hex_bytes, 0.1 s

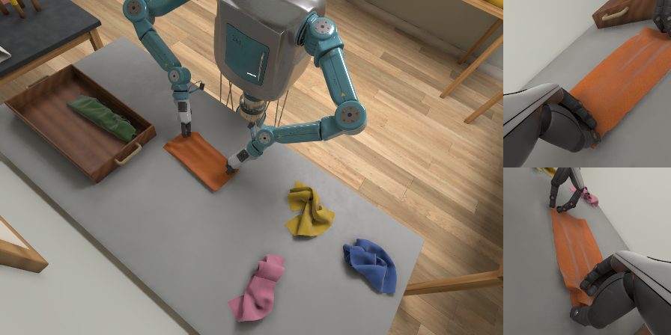R -158 971 693, 1 100 -9, 11 -9 -99, 30, tips 15 24 124, 21 69 126, 4 69 125. L 44 974 525, -9 99 11, 79 0 62, 6, tips 15 -36 125, 21 -57 125, 4 -58 125. Base. Camera 1792, 10 87 48, 99 -12 0

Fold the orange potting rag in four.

7FD7EF7FF800800800B0B800800800800800800800800800800800800800800800EDC8008008008008008007F47FF7FE800800800
